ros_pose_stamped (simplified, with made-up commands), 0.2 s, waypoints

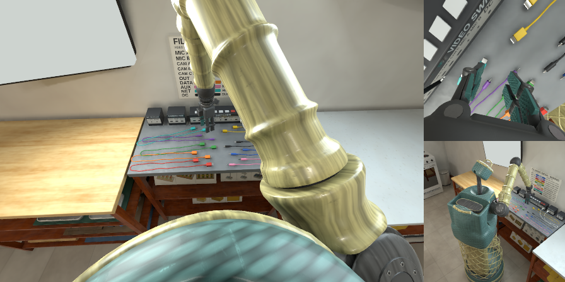R 740 -277 73, 1 -1 -100, -100 -8 -1, 50. Base. Head -24 49. Camera 122 -32 702, 60 -27 -75, -40 -91 0
pose: {position: {x: 0.7404, y: -0.2768, z: 0.0729}, orientation: {x: 0.735, y: -0.678, z: 0.007, w: 0.001}}
gripper: {position: 0.0500}
base: {forward: 0.0000, left: 0.0000, turn_left: 0.000}
head: {pan: -0.415, tilt: 0.851}

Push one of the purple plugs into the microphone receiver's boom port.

pose: {position: {x: 0.7478, y: -0.2310, z: 0.0736}, orientation: {x: 0.647, y: -0.763, z: 0.005, w: -0.002}}
base: {forward: 0.0001, left: 0.0000, turn_left: 0.000}
